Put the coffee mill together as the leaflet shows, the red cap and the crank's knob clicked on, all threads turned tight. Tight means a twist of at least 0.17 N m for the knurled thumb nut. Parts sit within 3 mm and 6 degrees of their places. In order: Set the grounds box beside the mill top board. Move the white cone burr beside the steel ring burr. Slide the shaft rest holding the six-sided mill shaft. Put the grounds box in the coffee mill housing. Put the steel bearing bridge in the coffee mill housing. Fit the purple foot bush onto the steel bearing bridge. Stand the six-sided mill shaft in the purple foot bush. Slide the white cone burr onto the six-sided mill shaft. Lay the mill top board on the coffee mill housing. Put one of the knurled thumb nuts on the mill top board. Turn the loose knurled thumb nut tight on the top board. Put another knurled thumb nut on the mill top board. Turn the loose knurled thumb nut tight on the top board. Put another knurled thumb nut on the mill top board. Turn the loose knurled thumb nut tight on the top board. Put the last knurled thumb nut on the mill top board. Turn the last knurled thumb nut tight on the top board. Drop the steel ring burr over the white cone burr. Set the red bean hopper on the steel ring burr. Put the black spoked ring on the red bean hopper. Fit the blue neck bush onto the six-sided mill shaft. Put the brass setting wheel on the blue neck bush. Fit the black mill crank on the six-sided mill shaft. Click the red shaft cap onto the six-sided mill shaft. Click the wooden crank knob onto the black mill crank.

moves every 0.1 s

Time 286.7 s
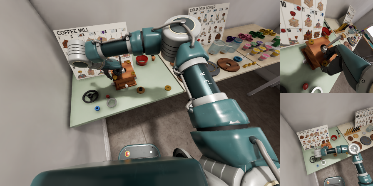C557 R463600344501600500561499579029t515525625i524569625m506569625r490540566l479539559e528538320

R502502496499455501500e541495502
R500501498500455500500
R501501500500459500500
R507501506500473500500
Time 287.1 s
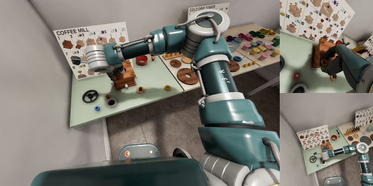C557 R463601343500600500503500600029t515525625i524569625m506569625r490540566l479539559e544537321

R510500511
R494500508
R476500499
R473500485
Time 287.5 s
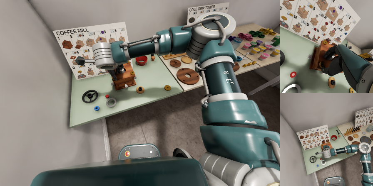C557 R463602346500600499494501600033t511521625i524569625m506569625r490540566l479539559e545538321

R486499477t507506499e488496500
R516499482e516494498
R537499496t500501500e536496496
R531501512
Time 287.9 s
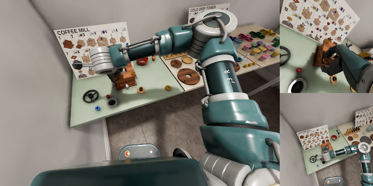C557 R465601340500600500494500600033t516525624i525574626m506573626r490540566l479539559e549536320

R507501520t499499500i498494500m500495498
R480499516500500500500m500499499
R467500503i500499500
R473500485
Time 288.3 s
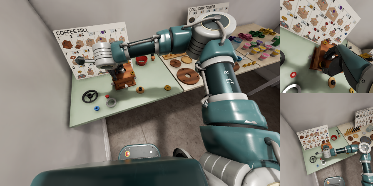C557 R462602346500600499494501600034t508519624i524568625m506568625r490540566l479539559e545538321

R488499476t508507500e488496500
R517499482t503503500e515494498
R536499496t501501500e534496496
R530501512t499500500m499493499
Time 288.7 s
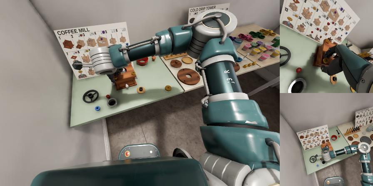C557 R465601340499600500493500600033t516525624i525573626m507573626r490540566l479539559e549536320

R508501520
R481500516i499497500m500499500
R470500504
R483500493
